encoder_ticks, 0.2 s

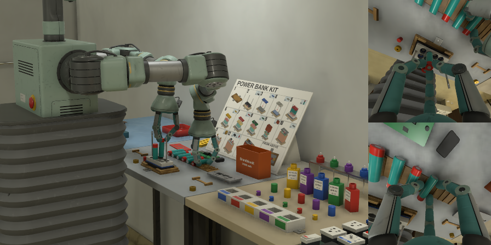R joints 92 15 -114 86 -109 78 -42, 520 -53 20, 0 0 -100, 0 -100 0, 29, tips 0 -22 147, 19 11 147, -20 11 146. L joints 88 17 -93 108 -120 104 26, 400 13 104, -11 -1 -99, 84 -54 -9, 14, tips 0 14 146, 14 -8 147, -13 -8 147. Torso joints 348. Base. Camera -588 -1786 577, 50 84 -20, 86 -51 -1
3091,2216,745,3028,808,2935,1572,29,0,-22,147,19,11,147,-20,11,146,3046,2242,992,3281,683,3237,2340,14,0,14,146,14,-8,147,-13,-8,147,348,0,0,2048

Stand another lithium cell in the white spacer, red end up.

3090,2215,746,3026,808,2935,1572,16,0,-18,146,16,9,146,-17,10,146,3039,2242,987,3282,677,3232,2343,0,0,10,145,9,-5,144,-8,-5,144,348,0,0,2048
